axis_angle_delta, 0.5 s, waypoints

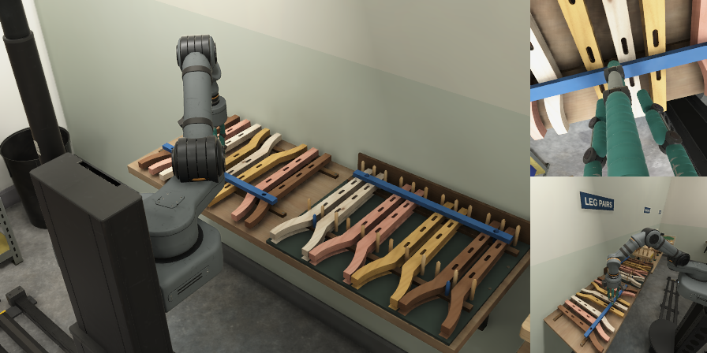R 522 359 94, -1 0 -100, 49 -87 0, 51. Base. Camera -539 -890 1159, 59 57 -57, 67 -74 -5

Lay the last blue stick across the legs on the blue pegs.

position: -0.1 0.2 -4.3; rotation: -0.01 -0.73 0.69 0.6
